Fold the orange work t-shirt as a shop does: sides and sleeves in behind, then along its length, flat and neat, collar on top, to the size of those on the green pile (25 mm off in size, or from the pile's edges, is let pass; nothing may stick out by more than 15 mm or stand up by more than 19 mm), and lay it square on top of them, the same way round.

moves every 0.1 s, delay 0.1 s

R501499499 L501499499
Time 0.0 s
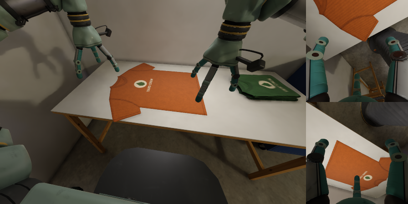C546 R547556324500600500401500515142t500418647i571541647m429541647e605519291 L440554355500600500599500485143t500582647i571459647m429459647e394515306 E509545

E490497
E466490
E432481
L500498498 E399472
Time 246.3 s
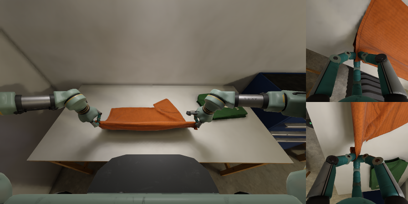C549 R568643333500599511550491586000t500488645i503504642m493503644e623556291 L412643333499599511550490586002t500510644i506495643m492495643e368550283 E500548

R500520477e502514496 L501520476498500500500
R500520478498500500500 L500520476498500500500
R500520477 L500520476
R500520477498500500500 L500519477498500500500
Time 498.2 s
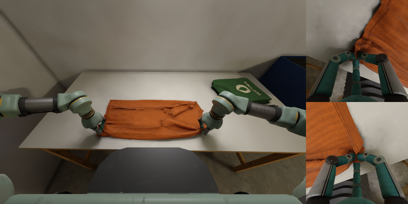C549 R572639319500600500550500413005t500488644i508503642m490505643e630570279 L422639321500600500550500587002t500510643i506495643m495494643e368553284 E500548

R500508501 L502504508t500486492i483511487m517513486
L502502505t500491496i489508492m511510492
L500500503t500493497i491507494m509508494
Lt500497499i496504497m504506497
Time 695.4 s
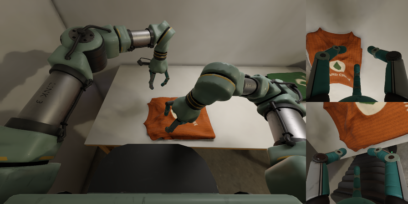C549 R518594306469594513548527416059t500462647i532519647m467519647e600562310 L502592366489599500450495586060t500538647i533481647m467481647e453529321 E500548

B500480500
R502499499 B500469500
B500459500
B500450500
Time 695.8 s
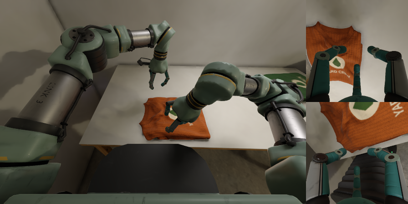C549 R519594306470594513548527416060t500462647i532519647m467519647e600562310 L503592366490600500450495586060t500538647i533481647m467481647e453529321 E500548

B500444500
B501439500
B501437499
B500435499
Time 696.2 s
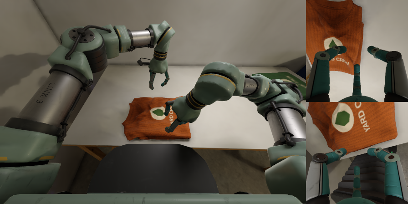C549 R518594307470594513548527416060t500462647i532519647m467519647e597562310 L503592366490599500450495586060t500538647i533481647m467481647e450530321 E500548

B500436500
B500438500
B500443500
B500450499
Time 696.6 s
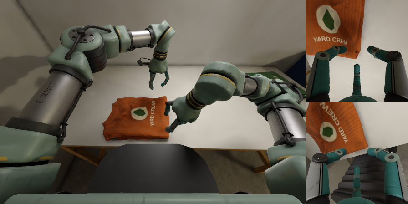C549 R518594306469594513548527416060t500462647i533519647m467519647e596562310 L502592366489599500450494586060t500538647i533481647m467481647e450529321 E500548

B501458500
B501466500
B500476500
B500487500
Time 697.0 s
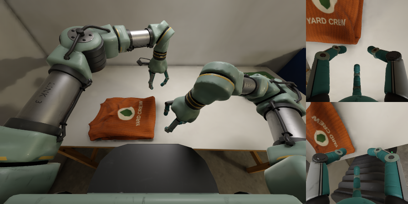C549 R517594307469594513548527416060t500462647i533519647m467519647e597562311 L502592366489599500450494586060t500538647i533481647m467481647e450529321 E500548

hold
hold
hold
hold
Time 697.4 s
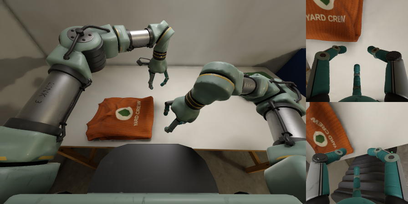C549 R517594306470594513548527416060t500462647i533519647m467519647e599562311 L502592366490599500450495586060t500538647i533481647m467481647e453529321 E500548

hold
hold
hold
hold
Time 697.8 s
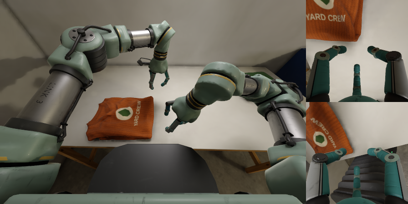C549 R518594306469594513548527416060t500462647i533519647m467519647e600562310 L502592366489599500450494586060t500538647i533481647m467481647e453530321 E500548

L498498499
hold
hold
hold
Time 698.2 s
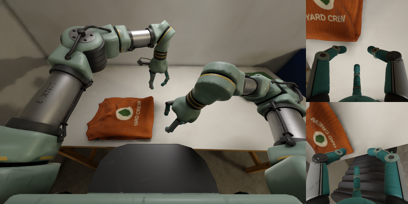C549 R518594306469594513548527416060t500462647i533519647m467519647e600562310 L503592366490599500450495586060t500538647i533481647m467481647e454529321 E500548

hold
B498501496
B490502485
B480505469
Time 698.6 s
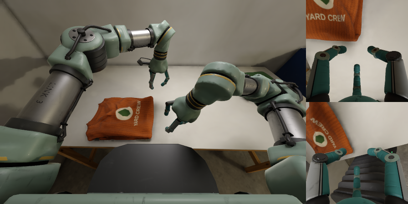C549 R518594306469594513548527416060t500462647i533519647m467519647e600562310 L502592366489599500450495586060t500538647i533481647m467481647e453529321 E500548

B470508453
B462511441
B456513432
B454514428
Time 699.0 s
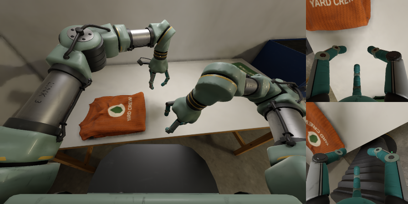C549 R518594306469594513548527416060t500462647i533519647m467519647e598562314 L502591365489599500450494586060t500538647i533481647m467481647e451529322 E500548

B455513429
B458512434
B464511443
B472508455
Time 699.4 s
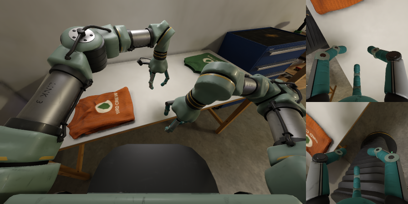C548 R518594307469594513548527416060t500462647i533519647m467519647e598562315 L502592366489599500450494586060t500538647i533481647m467481647e452530323 E500548

B481505471
B492502487
hold
hold
